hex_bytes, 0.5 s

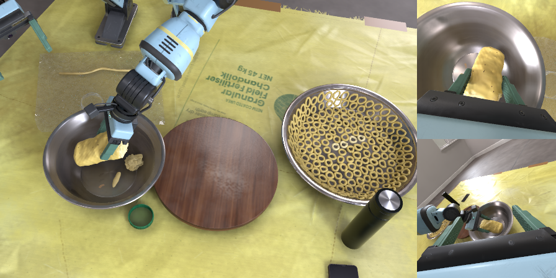R -342 795 687, 57 36 -74, -82 27 -50, 110. L -185 1028 624, -43 89 -17, -23 8 97, 66. Camera 1124, 7 84 53, 100 -8 0

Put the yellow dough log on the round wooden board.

80080080080080080000088D72E4118A67ED6D96FA
